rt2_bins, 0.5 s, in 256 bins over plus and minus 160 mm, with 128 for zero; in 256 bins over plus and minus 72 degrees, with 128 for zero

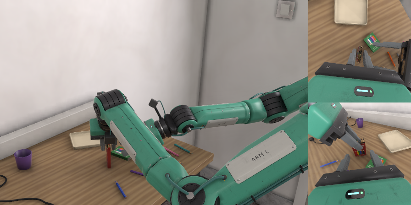R 678 299 862, 60 68 -42, 75 -66 0, 64. L 711 338 868, 34 -31 -89, -67 -75 0, 22. Camera 9 1065 1448, 54 -74 -39, -80 -60 4

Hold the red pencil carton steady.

0 148 151 112 128 128 127 107 128 128 156 128 128 128 204
